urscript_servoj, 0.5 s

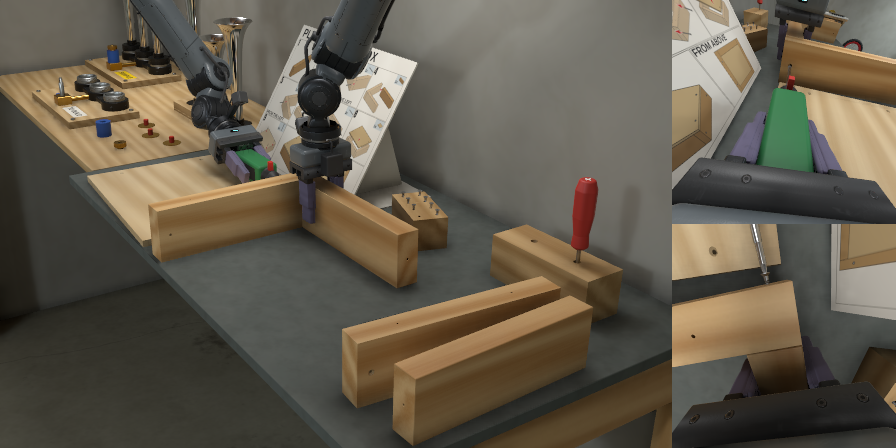R joints 57 9 -125 83 -47 -28 -121, 278 -54 39, 1 -2 -100, 97 26 0, 42. L joints -9 34 -35 59 -48 38 158, 216 177 37, 25 -91 -34, -96 -26 0, 46. Torso joints 741. Base. Camera -108 -1380 612, 27 88 -40, 95 -30 0
servoj([1.0002, 0.1566, -2.1869, 1.4524, -0.8186, -0.4947, -2.1096]) # right
rq_move(141) # right
servoj([-0.1551, 0.5947, -0.6047, 1.0283, -0.8458, 0.6713, 2.7588]) # left
rq_move(130) # left
set_torso([0.741])
set_base([0.000, 0.000, 0.0000])

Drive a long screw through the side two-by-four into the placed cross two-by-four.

servoj([0.9919, 0.1318, -2.1790, 1.4357, -0.8328, -0.4908, -2.0981]) # right
rq_move(167) # right
servoj([-0.1566, 0.5764, -0.6023, 1.0452, -0.8342, 0.6475, 2.7584]) # left
rq_move(156) # left
